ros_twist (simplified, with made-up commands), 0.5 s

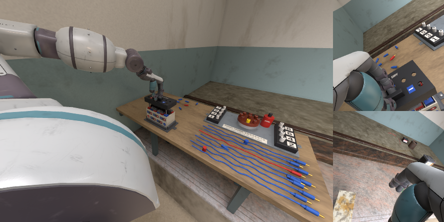R 804 -214 360, 0 0 -100, 100 -1 0, 119, tips 21 -14 152, 30 130 154, 6 130 155. L 359 714 206, 3 -1 -100, -85 -53 -2, 4, tips 22 -44 153, 33 -69 155, 9 -69 154. Base. Head 70 31. Camera 192 85 497, 29 80 -52, 94 -34 0

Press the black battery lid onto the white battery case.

right_twist: {linear: {x: 0.000, y: 0.000, z: 0.000}, angular: {x: 0.00, y: 0.00, z: 0.00}}
right_gripper: {position: 0.119}
right_thumb: {thumb_x: 0.000, thumb_y: 0.000, thumb_z: 0.000}
right_index: {index_x: 0.000, index_y: 0.000, index_z: 0.000}
right_middle: {middle_x: 0.000, middle_y: 0.000, middle_z: 0.000}
left_twist: {linear: {x: -0.003, y: 0.003, z: -0.025}, angular: {x: 0.00, y: 0.00, z: -0.01}}
left_gripper: {position: 0.000}
left_thumb: {thumb_x: 0.000, thumb_y: 0.000, thumb_z: 0.000}
left_index: {index_x: 0.000, index_y: 0.000, index_z: 0.000}
left_middle: {middle_x: 0.000, middle_y: 0.000, middle_z: 0.000}
cmd_vel: {linear: {x: 0.000, y: 0.000}, angular: {z: 0.000}}
head: {pan: 0.00, tilt: 0.00}
